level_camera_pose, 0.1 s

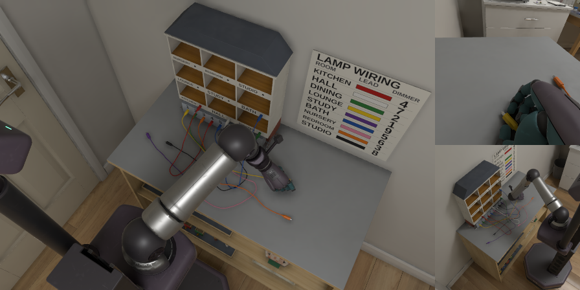R 207 1330 651, 44 87 23, 46 0 -89, 10, tips 18 29 106, 18 63 108, 7 44 73, -10 40 65, -21 39 58. Base. Camera 1327, -4 85 52, 100 5 0
R552833413544587523546500411010t500500500i500500500m500500500r500500500l500500500 B500500500

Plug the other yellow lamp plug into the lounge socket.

R551832412544587523546500411006t500502499i500498499m500500499r500500499
